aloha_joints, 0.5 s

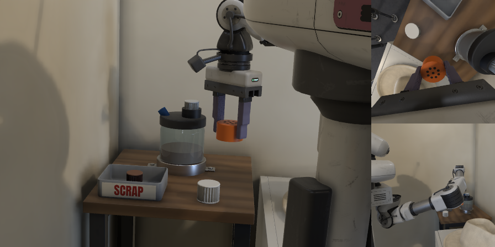R joints 53 108 -73 96 -69 104 -64, 723 -14 965, 0 1 -100, 92 39 0, 53. Torso joints 484. Base. Camera -268 428 1221, 92 -32 -22, -32 -95 4
[0.933, 1.889, -1.267, 1.681, -1.204, 1.818, -1.124, 0.48, 0.484, 0.000, 0.000, 0.000]

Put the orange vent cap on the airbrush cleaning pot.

[0.675, 1.967, -1.248, 1.257, -1.266, 1.976, -2.168, 0.39, 0.484, 0.000, 0.000, 0.000]
